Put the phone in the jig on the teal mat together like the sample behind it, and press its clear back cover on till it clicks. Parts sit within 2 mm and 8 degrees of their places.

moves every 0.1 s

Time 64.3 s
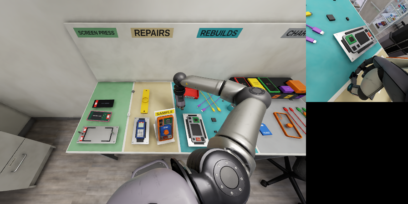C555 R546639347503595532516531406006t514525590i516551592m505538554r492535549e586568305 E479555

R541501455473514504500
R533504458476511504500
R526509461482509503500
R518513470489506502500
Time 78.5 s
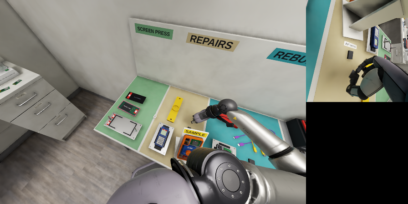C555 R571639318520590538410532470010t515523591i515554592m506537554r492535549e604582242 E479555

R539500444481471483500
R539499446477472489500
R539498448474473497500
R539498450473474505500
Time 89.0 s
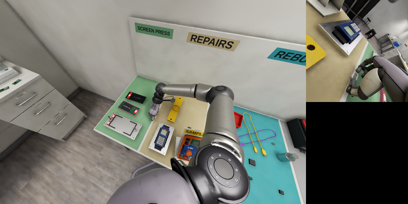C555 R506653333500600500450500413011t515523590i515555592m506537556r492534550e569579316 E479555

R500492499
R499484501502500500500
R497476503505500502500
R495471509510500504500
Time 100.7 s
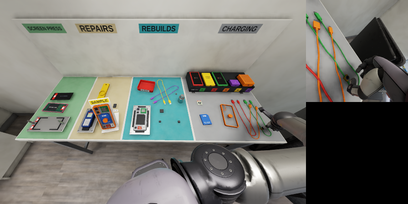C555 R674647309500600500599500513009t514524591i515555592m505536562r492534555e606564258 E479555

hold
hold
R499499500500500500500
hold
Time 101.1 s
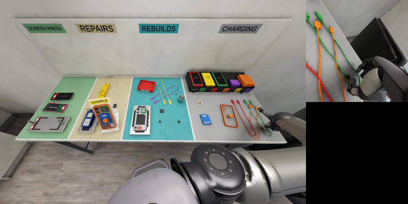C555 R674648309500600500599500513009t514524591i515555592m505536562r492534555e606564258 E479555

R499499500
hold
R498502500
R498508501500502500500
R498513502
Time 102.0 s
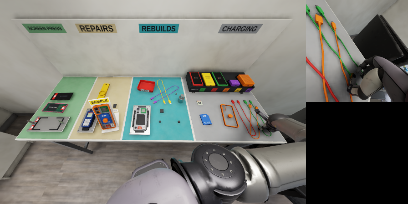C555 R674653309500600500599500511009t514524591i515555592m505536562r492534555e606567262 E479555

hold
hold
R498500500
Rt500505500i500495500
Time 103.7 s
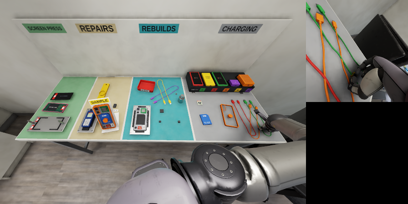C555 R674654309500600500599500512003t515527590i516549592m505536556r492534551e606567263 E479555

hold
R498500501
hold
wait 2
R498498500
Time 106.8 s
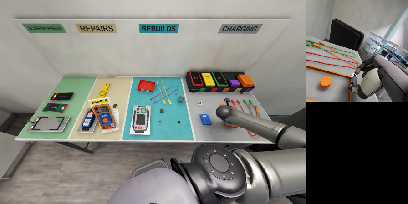C555 R625640317539587529580482443003t515528591i516549591m505537554r492535549e606565258 E479555

R428499509517531517500
R429499509516532519500e497513526
R430500510515532520500e497510527
R431500510515533521500e496507526
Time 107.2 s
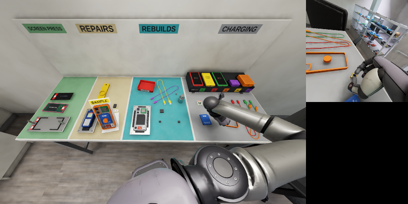C555 R602640321532589533555510417003t515528591i516549591m505537554r492535549e606570266 E479555

R431500509514533522500
R431500509514533523500
R431499509513533524500
R432500509511533525500t501505498i500496499r500501499
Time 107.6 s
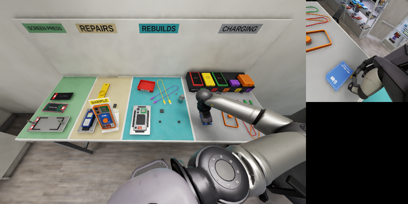C555 R579640324523590538516535408003t515528591i516549592m505537554r492535549e604572273 E479555

R432500510510534526500
R432500510509534526500
R432499510508534527500
R432499510506533528500
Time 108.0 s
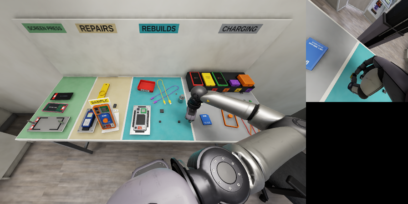C555 R557640327513590541470543415003t515528591i515549592m505537554r492536548e603572278 E479555

R431499510505533528500
R431499510503532529500
R430499511501532529500
R429499511500532528500
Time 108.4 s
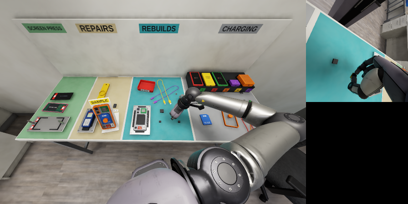C555 R536640330501591542434532432003t515528591i515549592m505537554r492536548e601572282 E479555

R429499512497532527500
R428499512492531525500
R431498513484529520500e474504539
R435498513474526514500
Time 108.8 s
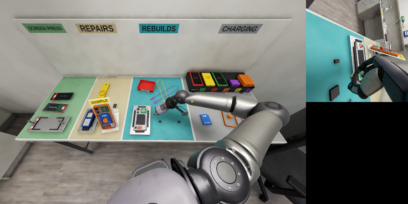C555 R510640335490594534408503462003t515528591i515549592m505537554r492536548e596573293 E479555

R440498514467523507500
R444499514463521501500
R447499513463519496500
R448501511465517492500
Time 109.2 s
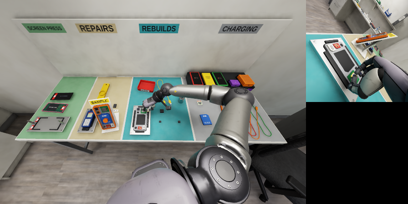C555 R492640338492600494401491487003t515528591i515549593m505537554r492536548e580574309 E479555

R451504510470516491500
R456509508478514491500t500504498i501495497
R466514505486511494500
R479517502
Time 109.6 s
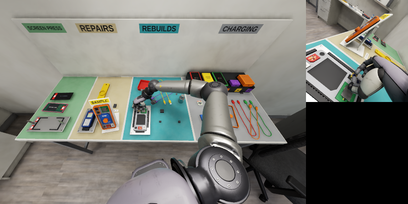C555 R479644340498595469400499503003t515528591i515549592m505537554r492536548e563576319 E479555

R490515501498503499500
hold
hold
hold
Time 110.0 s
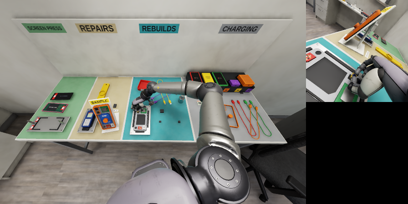C555 R477647341498595469400500505003t515528591i515549592m505537554r492536548e560578320 E479555

R499500499
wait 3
R500499499
R500499498
hold
hold
R500499499
hold
hold
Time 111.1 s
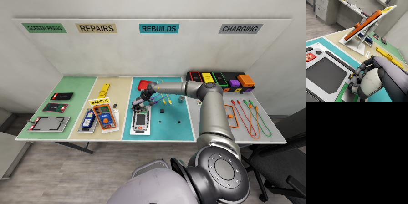C555 R477647340498595469400500505003t515528591i515549592m505537554r492536548e560578320 E479555

R499503499498497498500
R498506498497495498500
R497507497497495498500
R497505497
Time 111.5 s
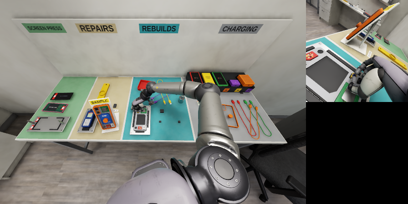C555 R477648340501594466400502501003t515528591i515549592m505537554r492536548e558579321 E479555

R498502499
R499501500
R500500501
R501501500
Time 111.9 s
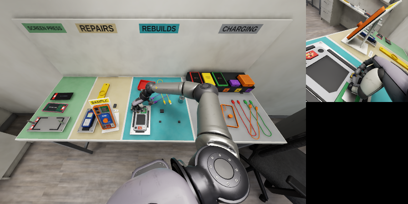C555 R477649340502594466400502500003t515528591i515549592m505537554r492536548e557580321 E479555

R501500499
R500500497
R499501498
hold
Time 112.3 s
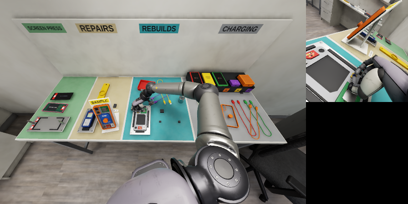C555 R477649340502594466400502500003t515527591i515549592m505537554r492536548e557580321 E479555

hold
Rt500504499
hold
hold
Rt500502499i501498499
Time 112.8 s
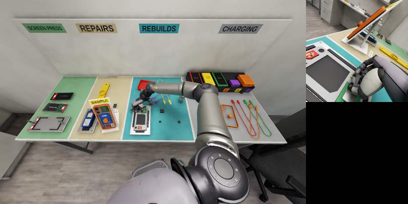C555 R477650340502594466400502500003t515527591i515548591m505537554r492536548e557580321 E479555

R499499499t500500499i500500501
Rt500498500i500502500
R499498499t500497500i499503500
R500492500i499504499
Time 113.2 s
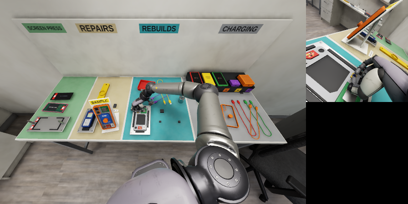C555 R477650340502594466400502500005t515526591i515550592m505537554r492536548e557580321 E479555

R501484501t500499500i499504500m500499504r500499503
R506478508504501501500m500500505r500499504
R512475517509502502500t500499500i500503500m500500506r500499505
R519478526519503505500m500500504r500499504
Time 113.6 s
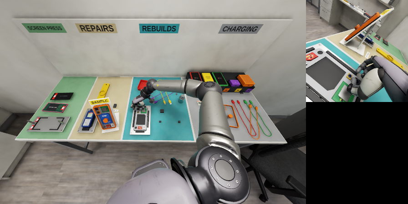C555 R478645342501595468400501501008t515525591i515554592m505537558r492535551e560576320 E479555

R525484531528503508500i500501500m500500503r500499503
R529492532535504510500r500499502
R531496532540504510500e543498477
R534499533542505510500e542503474
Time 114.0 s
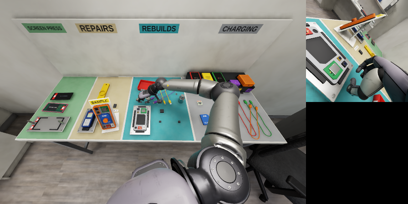C555 R486640353492600500400492504010t515524591i515555591m505537562r492534555e572573315 E479555

R537499535541505508500
R547499538533506505500
R557499542522507500500
R566499542508508496500
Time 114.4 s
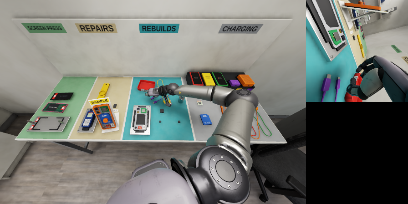C555 R503640369486588545402482505010t515524591i515555592m505537562r492534555e584575306 E479555

R571499538496508493500
R571499531482507492500
R567498525472506493500
R562499519467505495500
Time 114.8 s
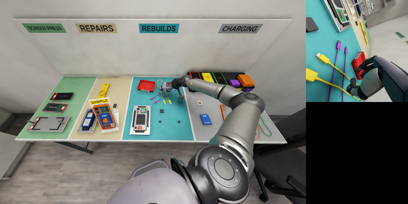C555 R524640379497593537401491514010t515524591i515555592m505537562r492534555e586575304 E479555

R557501514469504497500
R550507509476503499500
R542513506485503500500
R528517503492502500500
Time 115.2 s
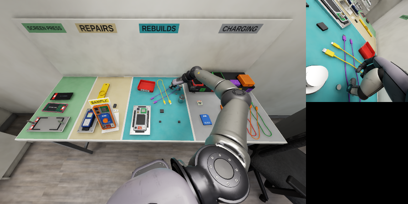C555 R545643383500600503402499520010t515524591i515555592m505537562r492534555e579577310 E479555

R516519501
R506514500
hold
hold
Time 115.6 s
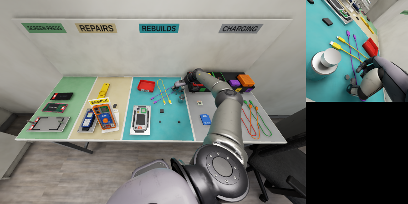C555 R549648383500600500402500521010t515524591i515555592m505537562r492534555e576580311 E479555

hold
hold
R499505497
R498511495
R498514495
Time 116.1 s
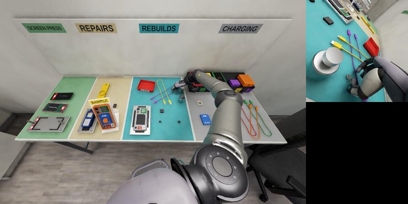C555 R549649383500600500402500521010t515524591i515555592m505537562r492534555e576580311 E479555

R498514497
R499510499
R499507499
R500504499
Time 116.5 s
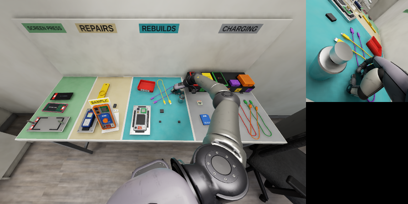C555 R549653382500600500402500521010t515524591i515555592m505537562r492534555e575582312 E479555

hold
hold
Rt499504500i500496500
Rt499505500i500495500
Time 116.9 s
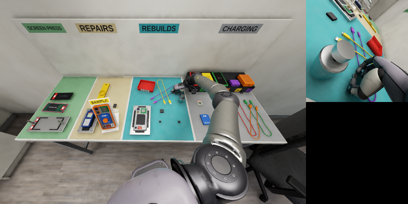C555 R549654382500600500402500521010t515524591i515555592m505537562r492534555e575583312 E479555

hold
Rt500502500i500495500
Ri501495500
Rt500497500i500499500
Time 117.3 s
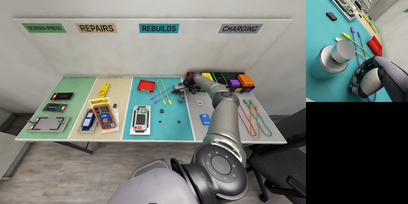C555 R549654382500600500402500521003t514528591i515549592m505537562r492534555e575583312 E479555

Rt501500498i501498498m500500499r500500499
Rt501503498m500500497r500500497
Rt501505498i501496498
Rt500504499m500500497
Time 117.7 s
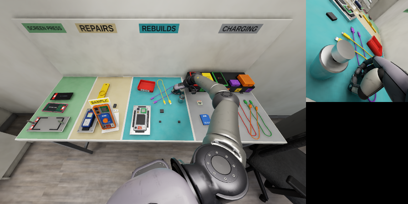C555 R549654382500600500402500521003t515527590i516549591m505537560r492534553e575583312 E479555

Rm500500497r500500498
Rt500502499i500497499r500500498
Ri500498499m500500498r500501498
hold
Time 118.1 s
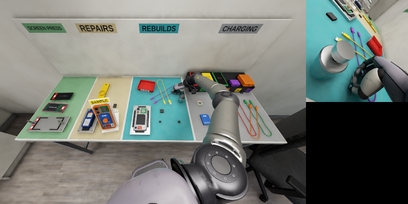C555 R549654382500600500402500521003t514527590i516548591m505537557r492534550e575583312 E479555

hold
R499492499m500500501
R498484499501499499500
R493474497502496499500
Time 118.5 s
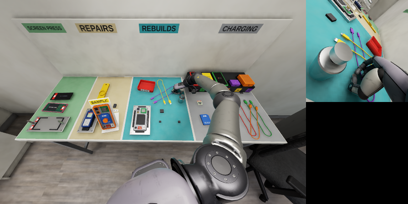C555 R549652382500600500402500521003t514527590i516548591m505537557r492535550e576582311 E479555

R487468493505493499500
R475467487511488499500t500502500r500500501
R464471481518483499500
R455481475525479498500
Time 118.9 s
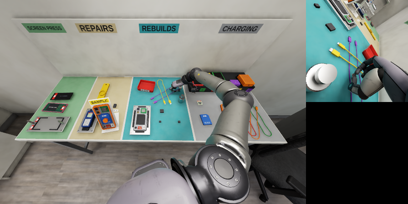C555 R542642380501599511400500509002t514527590i516548591m505537557r492534551e582576307 E479555

R450490471529476498500i500497499
R446496467529473498500
R444498465525470497500e507504492
R443499462517468495500e497503503
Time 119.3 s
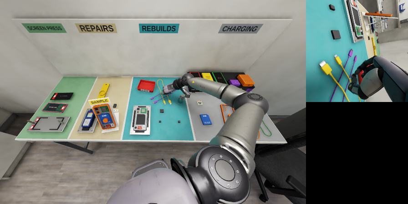C555 R525640371497591542402506480002t514527591i515548591m505537557r492535551e588574302 E479555

R443500460510466493500
R444499457505465491500
R446499455502464490500
R450500451501464490500
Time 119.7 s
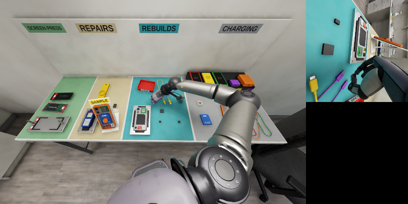C555 R508640359488587547416516449003t514527591i515548591m505537557r492535551e583574307 E479555

R454500448500464490500
R458499446495465489500
R461498446490467486500
R465498448484470484500e449501526
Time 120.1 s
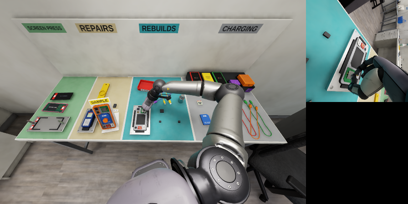C555 R490640340481591536451523416003t514527591i515548591m505537557r492535551e572573315 E479555

R467499450480472482500e442505524
R470500451479475482500
R472502452480477483500
R476507456485481487500
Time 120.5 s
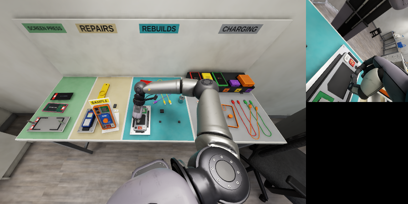C555 R481641323493599510483508402003t514527591i515548591m505537557r492535551e552575323 E479555

R481511462490485491500
R488515474495490495500
R494516485498495498500
R497512493
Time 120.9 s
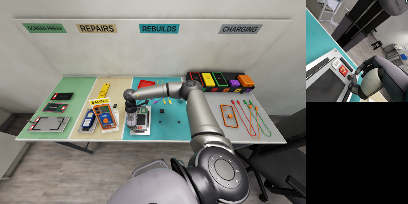C555 R476645313501600500497500400003t514527591i515548591m505537557r492535551e542579324 E479555

hold
R499502499
hold
hold
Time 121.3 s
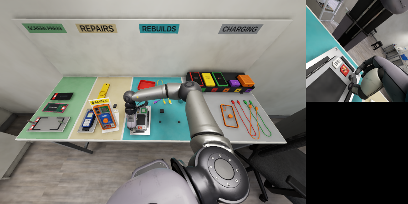C555 R476647312501600500497500400003t514527591i515548591m505537557r492535551e541579324 E479555

hold
R499502500501500495500
R499504500501499490500
R499505500501499491500
R499505499
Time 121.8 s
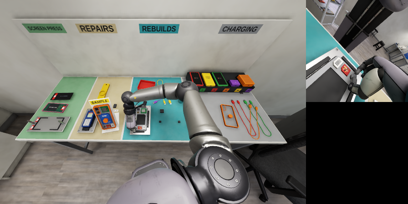C555 R476648312507600500498501400003t514527591i515548591m505537557r492535551e537579324 E479555

R499503499
R498502499500500499500
hold
R499501500
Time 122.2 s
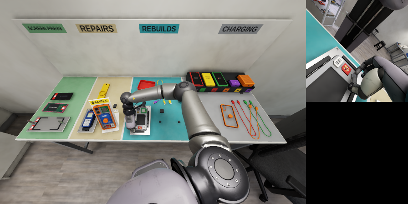C555 R475649312510600501498501400002t514527591i515548591m505537557r492535551e536580324 E479555

R500501500
R501501500
R501502500
Rt500503498i500498499
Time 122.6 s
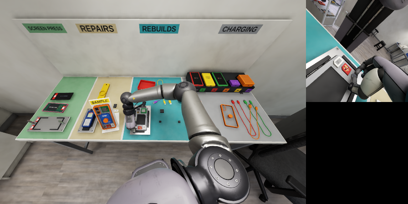C555 R475649313510599501498501400002t514527590i515548591m505537557r492535551e536580324 E479555

R500502499i500497499
Rt501504499i501496499m500500499r500500499
hold
Rt501504499m500500498r500501498
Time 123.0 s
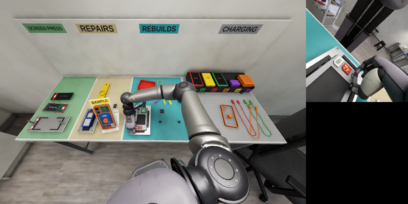C555 R475650312510599501498501400002t514528590i515548592m505537557r492535550e536580324 E479555

hold
hold
Rm500501499
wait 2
R500500499t500502499i500498499
Rt499500500i500499500m500499500
Rt500498500i500502500
R500498500t500497500i500503500
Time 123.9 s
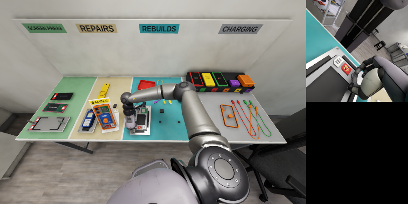C555 R476650312510599501498501400003t514527590i516548592m505537554r492535549e536580324 E479555

R500492500t500497500i500504500
R501485500t500499500i499504500m500500503r500499502
R509478500501503502500m500500505r500499504
R520475501503505504500t500497501i499505500m500500505r500499505
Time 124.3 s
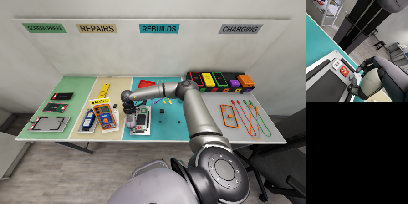C555 R477645313509600501496501400007t514525590i515553592m505537558r492534552e538578324 E479555

R535478503507510508500t499488502i498512500m500500505r500499504
R547484504512513513500t498486501i498514499
R557491504517517518500t499489500r500500502e596489471
R562496504520519520500t499496499e603496454
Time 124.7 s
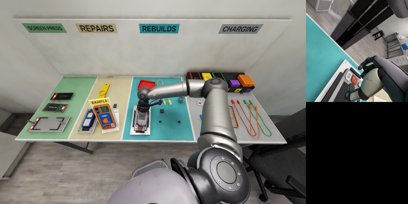C555 R493640315495599516480514403028t513511591i513567591m505537562r492534555e561572320 E479555

R565498504520522518500t500499499i500501500
R567499504518525515500
R568499505513528509500
R569499507507530504500
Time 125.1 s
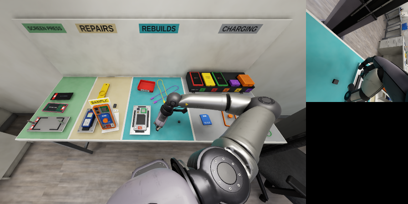C555 R515639317487592538450527418028t513511590i513568591m505537562r492534556e592572297 E479555

R570499508503532501500
R571500510500533500500
R571500509500533500500
R571500510499532500500
